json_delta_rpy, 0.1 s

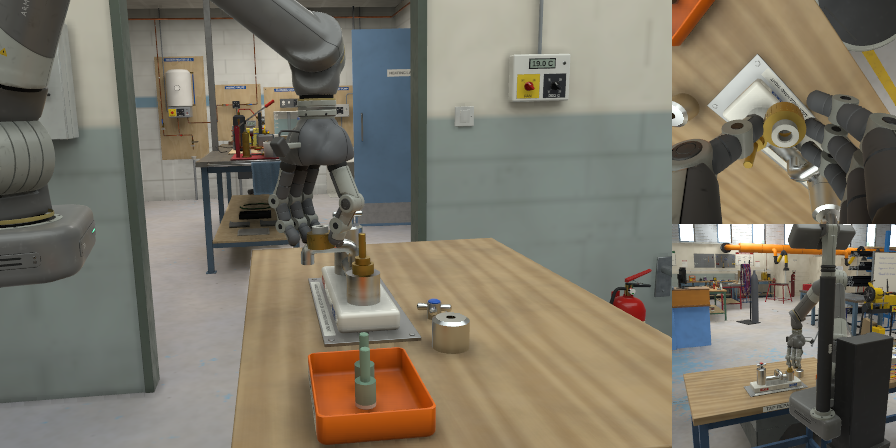R 529 -130 165, 0 0 -100, -58 81 0, 38, tips 0 -31 176, 30 31 178, 0 30 180, -30 31 178. Camera 304 -1018 349, 27 95 -19, 96 -28 -3

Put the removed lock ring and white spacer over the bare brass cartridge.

{"arm": {"position": {"x": 16.7, "y": 0.0, "z": 11.0}, "rotation": {"roll": 0.0, "pitch": 0.1, "yaw": 6.1}, "grip": 0.15}}
